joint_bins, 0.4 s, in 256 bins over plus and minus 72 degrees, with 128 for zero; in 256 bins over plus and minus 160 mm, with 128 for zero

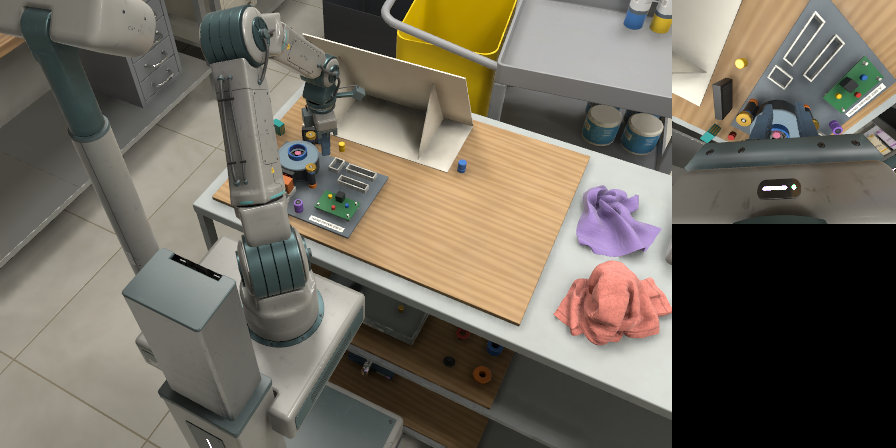R joints -44 35 -32 110 26 43 45, 510 157 110, 0 0 -100, -74 -67 0, 32. Torso joints 524. Base. Camera -467 -446 1180, 55 33 -77, 48 -88 -3

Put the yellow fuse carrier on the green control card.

134 150 122 98 140 143 166 74 128 128 128 128
